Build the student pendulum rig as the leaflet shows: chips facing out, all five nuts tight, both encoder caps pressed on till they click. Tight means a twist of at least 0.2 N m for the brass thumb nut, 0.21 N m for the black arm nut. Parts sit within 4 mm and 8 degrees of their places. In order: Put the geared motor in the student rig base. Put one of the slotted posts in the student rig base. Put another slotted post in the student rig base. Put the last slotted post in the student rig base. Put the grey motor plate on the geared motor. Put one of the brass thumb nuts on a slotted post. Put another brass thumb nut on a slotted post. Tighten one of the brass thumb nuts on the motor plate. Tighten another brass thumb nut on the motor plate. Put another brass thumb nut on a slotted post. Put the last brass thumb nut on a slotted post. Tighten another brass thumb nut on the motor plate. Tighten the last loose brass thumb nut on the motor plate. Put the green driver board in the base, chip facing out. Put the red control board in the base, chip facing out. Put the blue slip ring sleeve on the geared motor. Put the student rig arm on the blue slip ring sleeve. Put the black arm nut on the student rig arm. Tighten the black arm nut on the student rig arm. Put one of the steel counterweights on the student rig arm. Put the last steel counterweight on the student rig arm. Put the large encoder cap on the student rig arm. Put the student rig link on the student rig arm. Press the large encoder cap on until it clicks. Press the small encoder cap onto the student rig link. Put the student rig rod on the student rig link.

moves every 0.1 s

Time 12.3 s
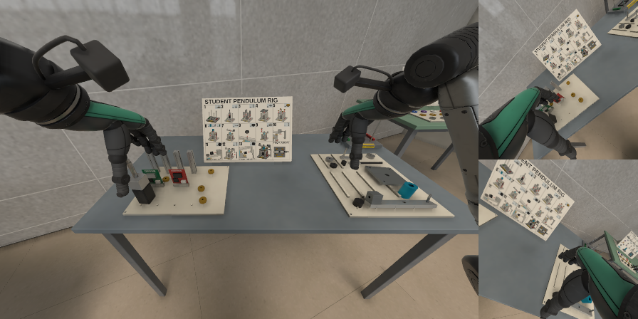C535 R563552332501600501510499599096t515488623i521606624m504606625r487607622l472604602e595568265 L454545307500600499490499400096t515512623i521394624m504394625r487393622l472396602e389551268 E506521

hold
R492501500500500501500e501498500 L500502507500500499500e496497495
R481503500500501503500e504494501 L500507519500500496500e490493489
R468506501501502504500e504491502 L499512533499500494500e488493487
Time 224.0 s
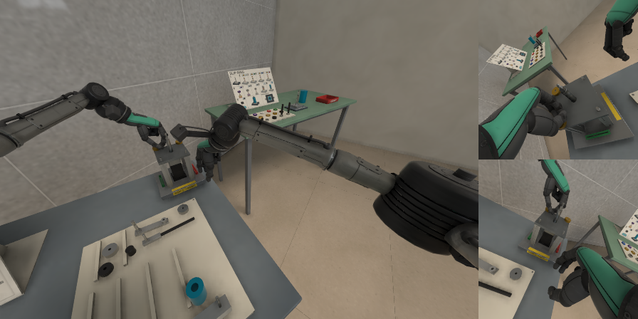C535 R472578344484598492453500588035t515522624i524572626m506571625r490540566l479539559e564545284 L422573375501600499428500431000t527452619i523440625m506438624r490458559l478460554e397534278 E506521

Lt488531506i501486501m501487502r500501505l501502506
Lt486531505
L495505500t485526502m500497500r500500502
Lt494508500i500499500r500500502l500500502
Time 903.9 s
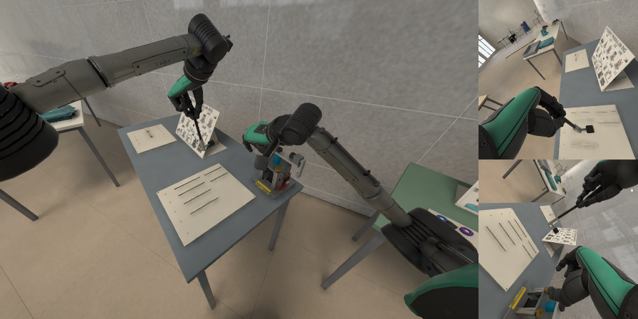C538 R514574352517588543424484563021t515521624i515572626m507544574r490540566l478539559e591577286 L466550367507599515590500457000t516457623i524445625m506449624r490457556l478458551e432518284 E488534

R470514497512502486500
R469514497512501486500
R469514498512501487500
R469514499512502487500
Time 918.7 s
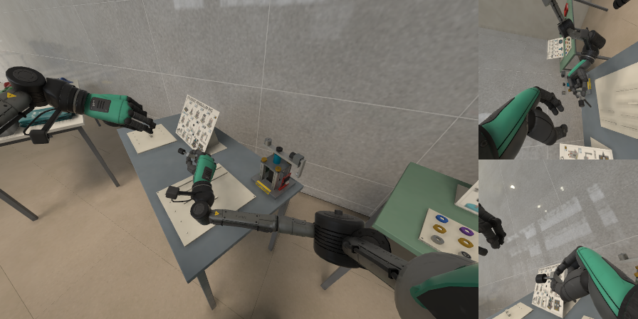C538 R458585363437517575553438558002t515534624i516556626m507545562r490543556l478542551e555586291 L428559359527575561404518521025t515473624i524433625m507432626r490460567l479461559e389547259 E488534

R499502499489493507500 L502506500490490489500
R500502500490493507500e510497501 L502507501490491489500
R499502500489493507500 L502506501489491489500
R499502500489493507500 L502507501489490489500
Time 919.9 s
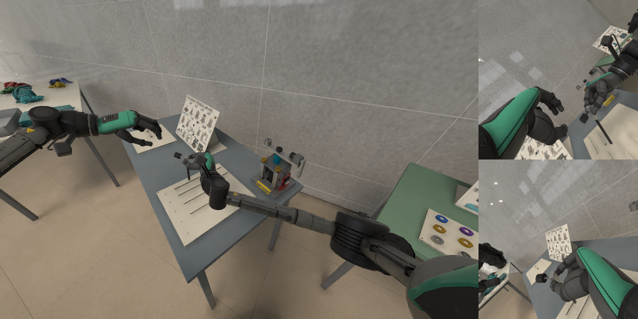C538 R455589362412526541540491591002t515534624i516556626m507545562r490543556l478542551e566585290 L431569360546580538427559465025t515473624i524433625m507432626r490460567l479461559e388555254 E488534

R499503500489495504500 L502508501491493489500
R499502500491495504500 L502506501493494492500
R499501500494496503500 L501504501495496494500
R500500500496497502500 L501503500496497495500
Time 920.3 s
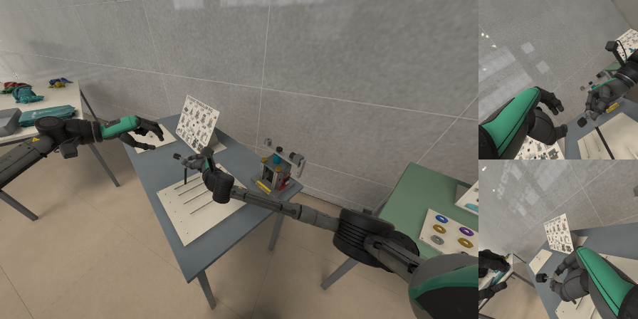C538 R454590361409525532534504594002t516534624i516556626m507545562r490543556l478542551e567584291 L432572360553578534437563454025t515473624i524433625m507432626r490460567l479461559e387557253 E488534

hold
R500500500499500500500
hold
hold
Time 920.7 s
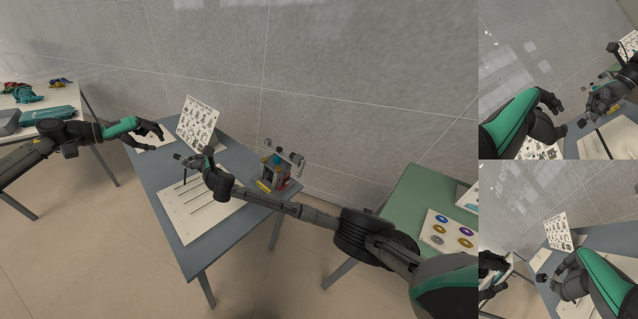C538 R454590361408526531533505594002t516534624i516556626m507545562r490543556l478542551e568584291 L432572360554577533439563453025t515473624i524433625m507432626r490460567l479461559e387558253 E488534

Li500499500
L500500500t500504501i499494502m499504498
Lt500516502i497481503m498516486
Lt500529501i495472501m499521469
Lt500531498i495471497m501518459
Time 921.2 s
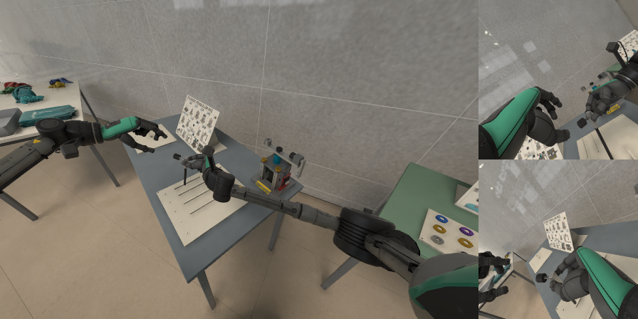C538 R454590361409526531533505594002t516534624i516556626m507545562r490543556l478542551e568584291 L432572360554577533438563453042t515489626i521414628m505449609r490460567l479461559e387558253 E488534

Lt500523497i494480496m501507466
Lm501502484
Lm500501494
Lm500500497
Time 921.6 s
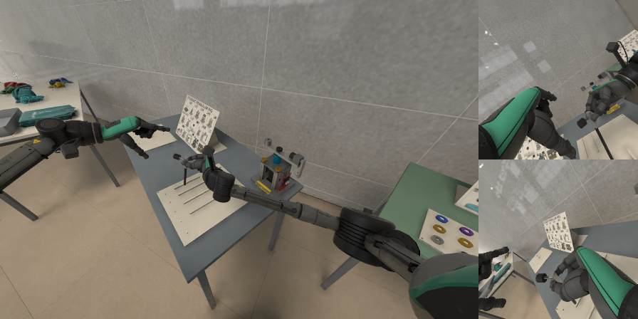C538 R454590361409526531533505594002t516534624i516556626m507545562r490543556l478542551e568584291 L432572360554577533438563453070t515512623i515396624m506457577r490460567l479461559e387558253 E488534

hold
L501501499499499499500t501496501i500504501
L502503499498498498500t501491501i500510501
L504505499496496497500t500487501i500512501
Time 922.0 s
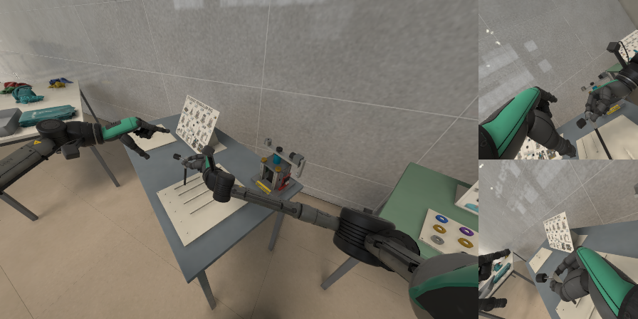C538 R454590361409526531533505594002t516534624i516556626m507545562r490543556l478542551e568584291 L433573360554577533440563451063t515507624i515402626m506456574r490460567l479461559e387558252 E488534

L506508500495494495500t500487500
L508511500493492493500t500488500i500509499
L510514499492490491500t500488500i500510500
L510515499491490491500t500487500i500510500
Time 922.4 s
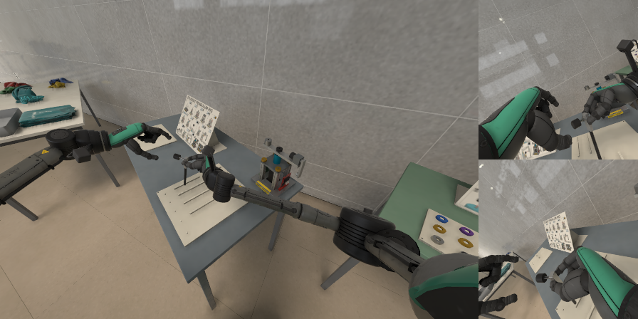C538 R454590361409526531533505594002t516534624i516556626m507545562r490543556l478542551e568584291 L436577360558575532452563439040t515491624i515415626m506456574r490460567l479461559e386560249 E488534

L509513500492491492500t500489500i500512500
L508511500493492493500t500491500i500511500
L506508499495494495500t500499500i500503500r500500499
L504505499497496497500t500502500i500502500
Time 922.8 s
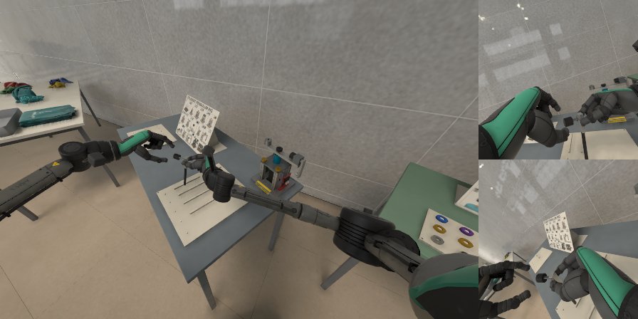C538 R454590361409526531533505594002t516534624i516556626m507545562r490543556l478542551e568584291 L439582360562572531466560427023t515480624i515427626m506456574r490460566l479461559e385562247 E488534

Lt500498500i500502500
Li500505499
Lt500499500i500502500
L500500500500500500500t500499500i500502500
Lt500495499i500505499m500500499r500499499l500500499
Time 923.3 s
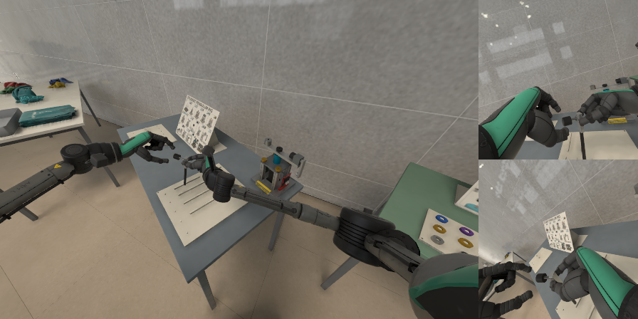C538 R454590361409526531533505594002t516534624i516556626m507545562r490543556l478542551e568584291 L440582360562572531468560426021t515479625i516430626m506456574r490460566l479461559e385562246 E488534

Lt500498500i499500500m500500501r500499500l501500500
L501500500i499500500m500500501r500500501
L503503502t499500500i500498500l500500501
L506506504t500499500
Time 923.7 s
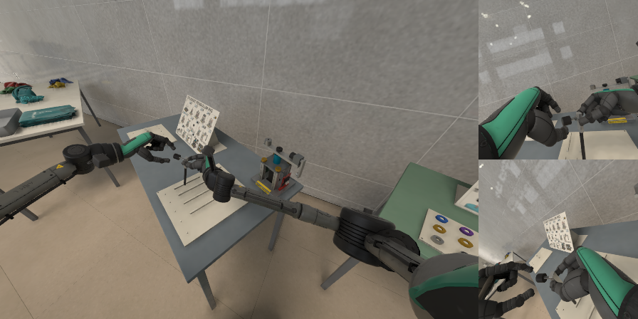C538 R454590361409526531533505594002t516534624i516556626m507545562r490543556l478542551e568584292 L441584360562572531468560426018t515477624i515431625m506457575r490460566l479461560e386562247 E488534

L507507505
L507507505
L506507504
L505505502
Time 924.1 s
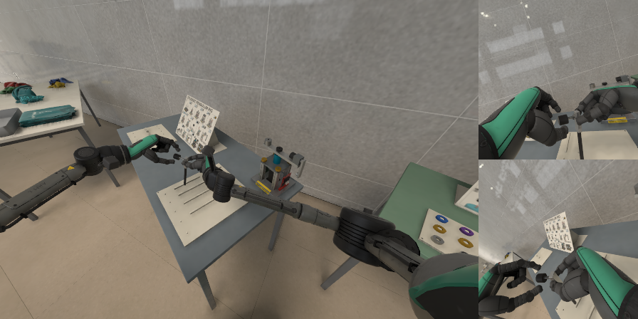C538 R454590361409526531533505594002t516534624i516556626m507545562r490543556l478542551e568584291 L443587362562572531468560426017t515476624i516430625m506456575r490460566l478461560e388564249 E488534

L503503501
hold
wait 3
Lt500499500
L499500501t500495500i499503500
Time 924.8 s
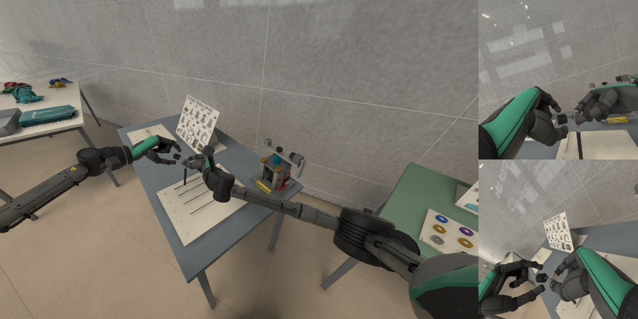C538 R454590361409526531533505594002t516534624i516556626m507545562r490543556l478542551e568584291 L444587363562572531468560426017t515476624i516430625m506456575r490460566l478461560e388564249 E488534

hold
L500499500t500496500i500504500
Lt500496500i500504500
Lt500496500i500504500
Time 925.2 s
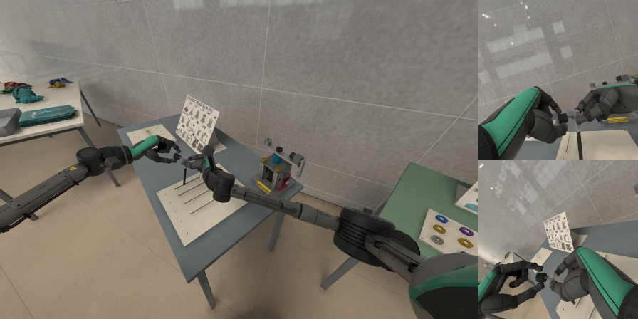C538 R454590361409526531533505594002t516534624i516556626m507545562r490543556l478542551e568584291 L444587363562572531468560426009t515470624i515435625m506457575r490460566l478461560e388564249 E488534

Lt500496500i500504500
Lt500496500i500504500
Lt500499500i500501500
Lt501495498i501505498m500500498r500500498l501500498
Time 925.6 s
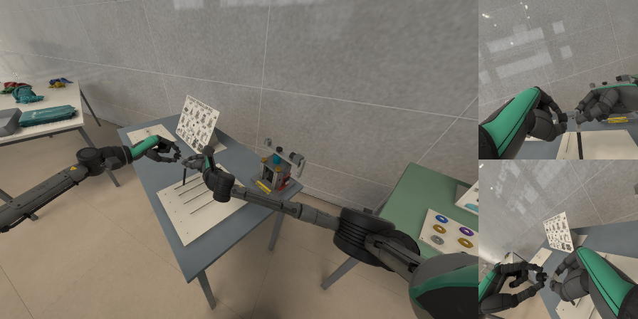C538 R454590361409526531533505594002t516534624i516556626m507545562r490543556l478542551e568584291 L444587363562572531468560426007t515469625i515436626m506457575r490460566l478461560e388564249 E488534

Lt501493498i501507498m500500497r500500497l501500497
Lt501492498i501507498m500500497r500500497
Lt500492498m500500497r500500497l501500497
Lm500500497r500500497
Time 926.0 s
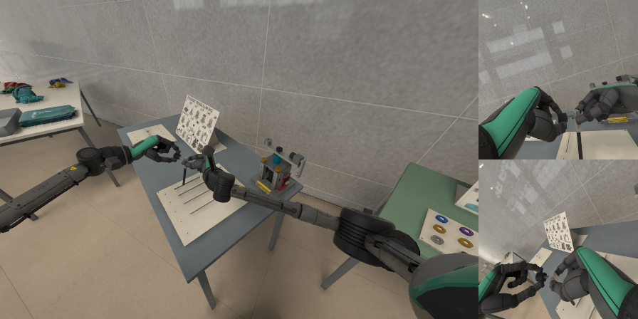C538 R454590361409526531533505594002t516534624i516556626m507545562r490543556l478542551e568584291 L444587363562572531468560426006t515468624i515437625m506456571r490460562l479461556e388564249 E488534

Lm500500497r500500497l500500498
Lm500500497r500500497l500500498
hold
Lt501493498m500500497r500499498l500499498
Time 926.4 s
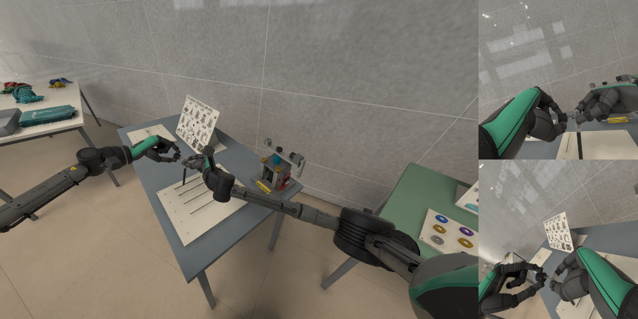C538 R454590361409526531533505594002t516534624i516556626m507545562r490543556l478542551e568584291 L444587363562572531468560426006t515468624i515437625m506456568r490460559l479461554e388564249 E488534

hold
L499499500
L498499501m500499498r500499499l500499499
L497499501
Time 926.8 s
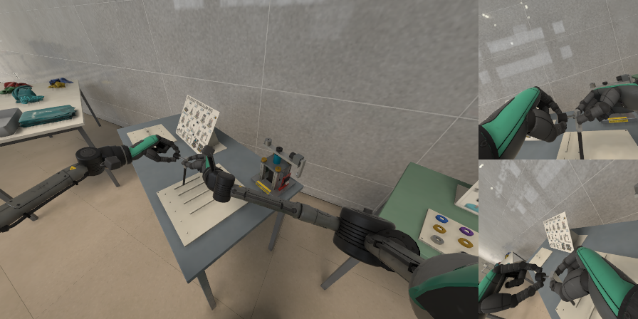C538 R454590361409526531533505594002t516534624i516556626m507545562r490543556l478542551e568584291 L443587363562572531468560426006t515468624i515437625m506455565r490459558l478459552e388564250 E488534

L497498501
L495498501
L494498502
L492498503
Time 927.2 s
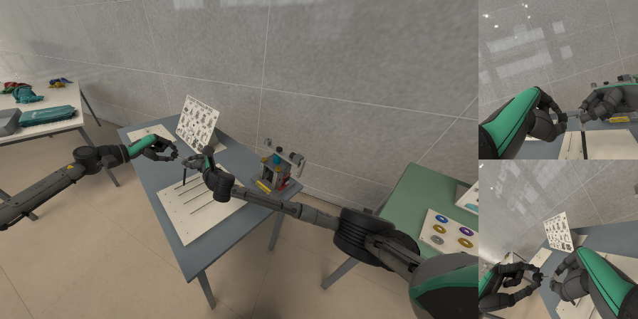C538 R454590361409526531533505594002t516534624i516556626m507545562r490543556l478542551e568584291 L441587364562572531468560426006t515467624i515437625m506455564r490459558l478459552e388564250 E488534

L490497503
L490497503
L491497503
hold
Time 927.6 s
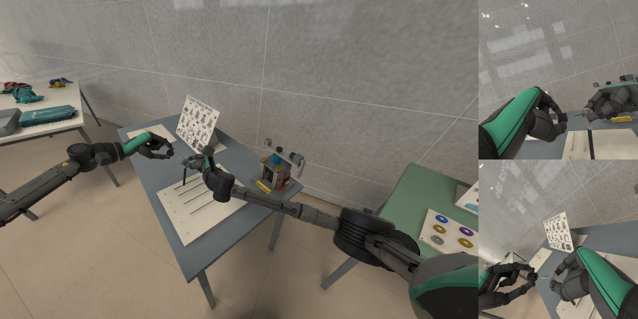C538 R454590361409526531533505594002t516534624i516556626m507545562r490543556l478542551e568584291 L437585365562572531468560426006t515467624i515437625m506455564r490459558l478459552e388563251 E488534

hold
hold
R505501497500500499500 L502502495500500499500
R511502494500501498500 L503504490499501498500
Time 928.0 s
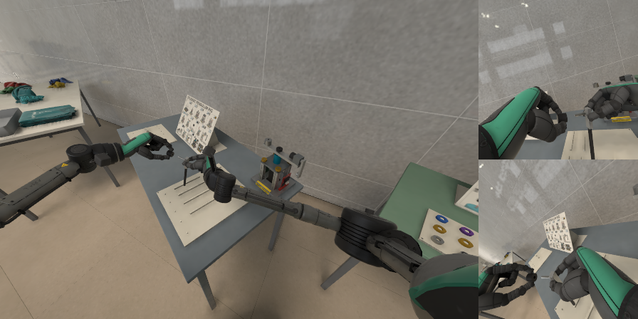C538 R456591361409527531534505594002t516534624i516556626m507545562r490543556l478542551e568584291 L437586364563571531469560426006t515467624i515437625m506455564r490459558l478459552e388564250 E488534

R517504490500501497500 L504507484499502498500
R522506487500502497500e521498494 L506508479499502497500
R528509484499502496500 L509512472498502495500
R532509482499502495500 L510514468497503494500
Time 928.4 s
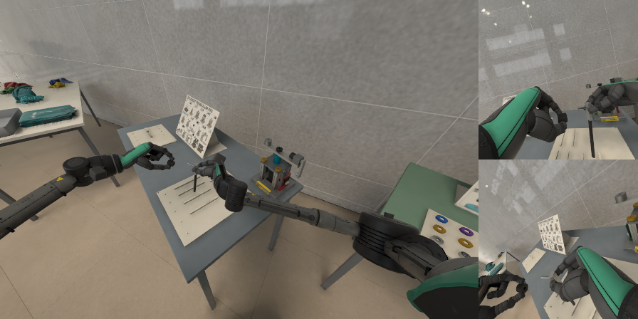C538 R466594355411532534537503593002t516534624i516556626m507545562r490543556l478542551e577583288 L441590354567569528470560426006t515467624i515437625m506455564r490459558l478459552e386566243 E488534

R535510481499503494500 L511515466497504494500
R536510481500503494500 L511514466498504495500
R535510481500503494500e530493486 L511514467498504495500
R534510481499503494500e529490487 L511515467497504494500
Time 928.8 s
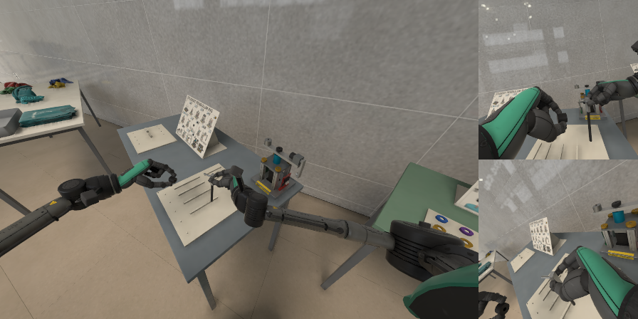C538 R481598347416540538541500591002t516534624i516556626m507545562r490543556l478542551e590581282 L445596339574564522471559425006t515467624i515437625m506455564r490459558l478459552e383568233 E488534

R530509483499503495500 L509513471498503494500
R525507486499502496500 L508511476498502496500
R518505490500501497500 L506508482498502497500
R513504494500501498500 L504505487499502498500
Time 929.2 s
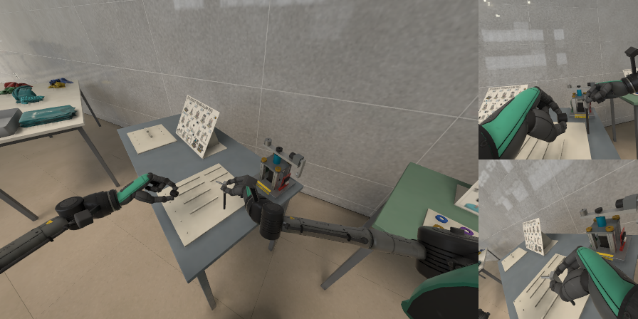C538 R491601342420544540544499590002t516534624i516556626m507545562r490543556l478542551e599578277 L448600330578560518472559424006t515467624i515437625m506455564r490459558l478459552e382570226 E488534

R507503497 L502503493
hold
hold
hold
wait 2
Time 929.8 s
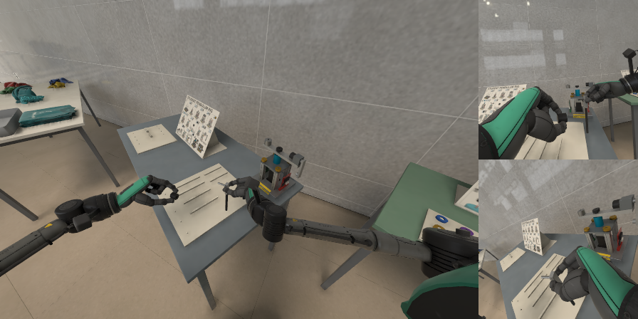C538 R492602341420545540544499590002t516534624i516556626m507545562r490543556l478542551e600578276 L449601329578560517472559424006t515467624i515437625m506455564r490459558l478459552e382570225 E488534

Rt502524491 B502497492
B504492479
B506485464
B508480451
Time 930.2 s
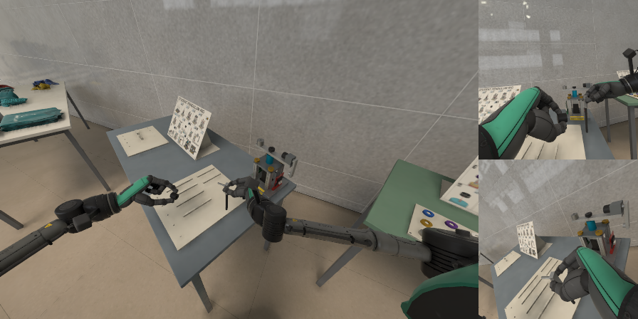C538 R493602342420545540544499590002t515533624i516556626m507545562r490543556l478542551e601578277 L449601329579559518472559424006t515467624i515437625m506455564r490459558l478459552e383570225 E488534

B510475440
B511472432
B512470427
B512471426
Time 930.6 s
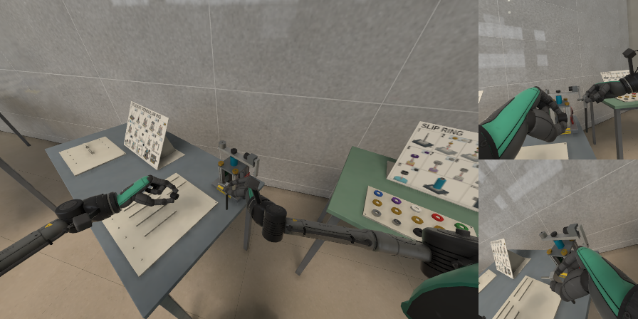C538 R492602341420545540544499590002t515533624i516556626m507545562r490543556l478542551e600578276 L449601329578560517472559424006t515467624i515437625m506455564r490459558l478459552e382570225 E488534

B511472429
B510474436
B509477445
B507482457
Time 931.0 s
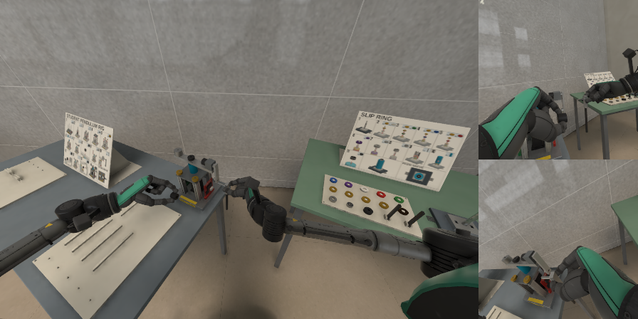C538 R492602341420545540544499590002t515533624i516556626m507545562r490543556l478542551e600578276 L449601329578560517472559424006t515467624i515437625m506455564r490459558l478459552e382570225 E488534

B505489471
B503495487
L497499499500500499500
L497500499t502493498r499499500
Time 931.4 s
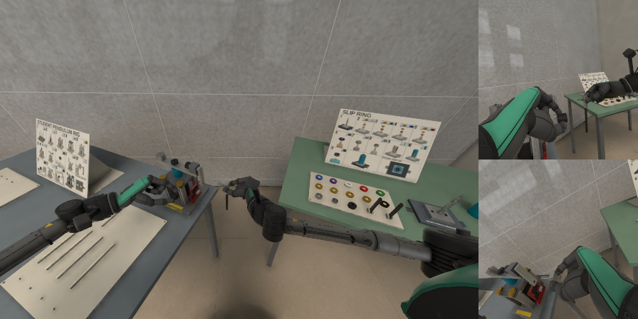C538 R492602341420545540544499590002t515533624i516556626m507545562r490543556l478542551e600578276 L449601329578560517472559424006t515467624i515437625m506455564r490459558l478459552e382570225 E488534

R500499499
hold
hold
hold
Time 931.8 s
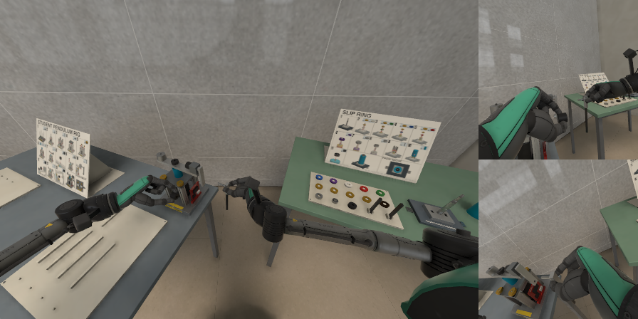C538 R492602341420545540544499590002t515533624i516556626m507545562r490543556l478542551e600578276 L449601329579559517472559424006t516467624i515437625m506455564r490458558l478459552e382570225 E488534

hold
R499502500 L500501501501499499500
R500505500499500499500 L501502503503498498500
R499508501499500498500 L502504505504496497500
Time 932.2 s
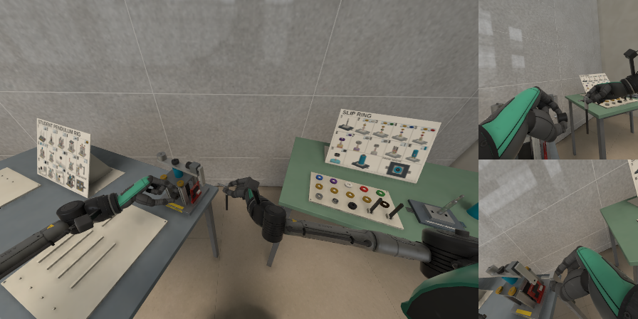C538 R492603341420545539544499590002t515533624i516556626m507545562r490543556l478542551e600578276 L449601329579558519474561425006t516467624i515437625m506455564r490458558l478459552e383572225 E488534

R497509503499501498500 L502504507505495496500
R493512506499501497500t504524491 L502507508507494496500
R489513508498501497500 L502508509508493495500
R486513511498501497500 L502509510508492494500
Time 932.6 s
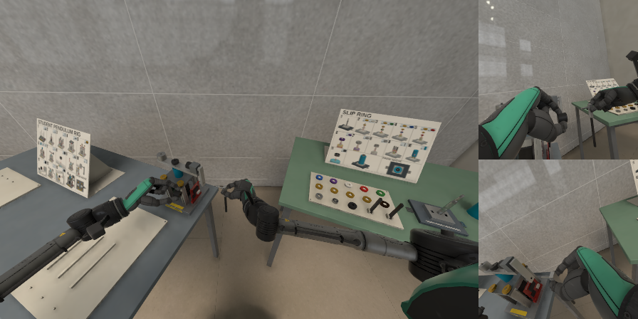C538 R489608344422549540545499589002t516533624i516556626m507545562r490543556l478542551e596581278 L450604333580551531484569429006t516467624i515437625m506455564r490458558l478459552e388580224 E488534

R485512512498501497500 L503509511509492494500
R483510513498501497500 L503509511509492494500
R482507512498501496500e479504513 L503509510509493494500t500493498i501507498
R484504510 L502508509507493494500
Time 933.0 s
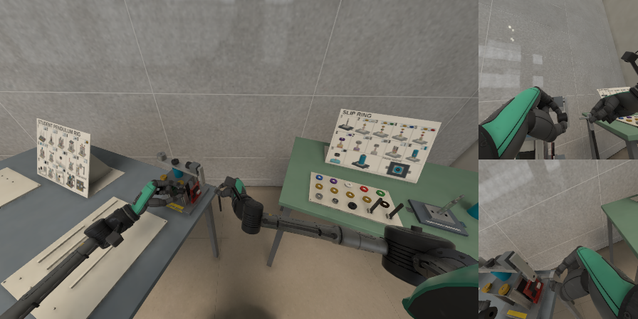C538 R482613349425554539546500589002t516533624i516556626m507545562r490543556l478542551e587584282 L451607338580539546498578438006t516467624i515437625m506455564r490458558l478459552e398591223 E488534

R486502508499500498500 L502507507506494496500
R490502506499500498500 L502504505505496497500
R493500504 L501503504503497498500
R497500502500501499500
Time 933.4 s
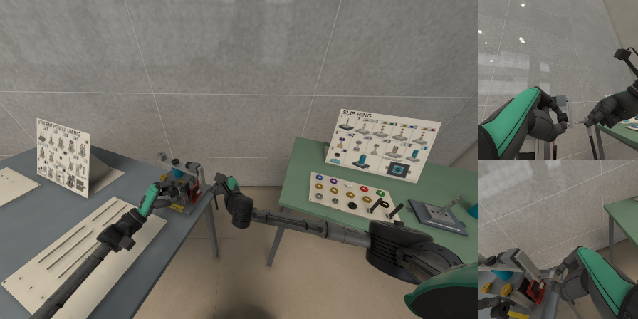C538 R478614352427556538546499589002t516533624i516556626m507545562r490543556l478542551e582585285 L451609341578531554506582443006t516467624i515437625m506455564r490458558l478459552e405596224 E488534

R499499500 L501500500501499499500
hold
L501500500500500500500
hold
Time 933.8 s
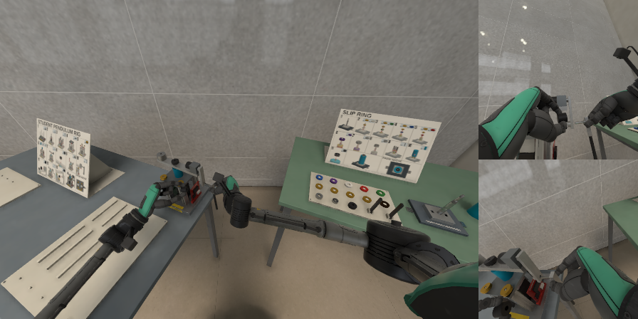C538 R478614352427556539547499588002t516533624i516556626m507545562r490543556l478542551e581585285 L452609341578530554507583444006t516467624i515437625m506455564r490458558l478459552e406597224 E488534

hold
R500500500
R501500500
L500499500
hold
Lt499493498
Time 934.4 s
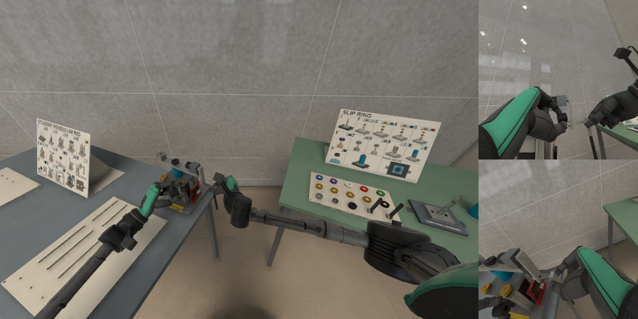C538 R478614352427556539547499588002t516533624i516556626m507545562r490543556l478542551e581585285 L452609342578530554507583444006t516467624i515437625m506455564r490458558l478459552e406597224 E488534

L500500500
R499500501
R499501502
R498501502
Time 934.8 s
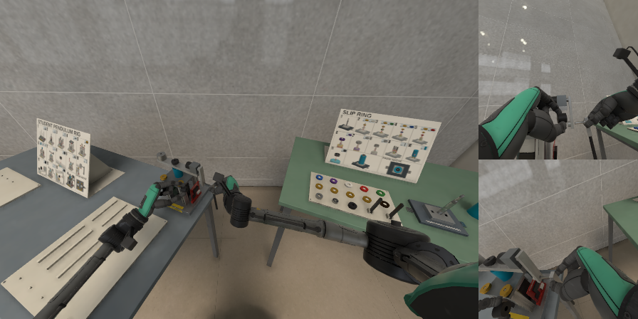C538 R477614352427556539547499588002t516533624i516556626m507545562r490543556l478542551e581585285 L452609342578530554507583444006t515467624i515437625m506455564r490458558l478459552e406597224 E488534

R498501501
R498500501
hold
hold
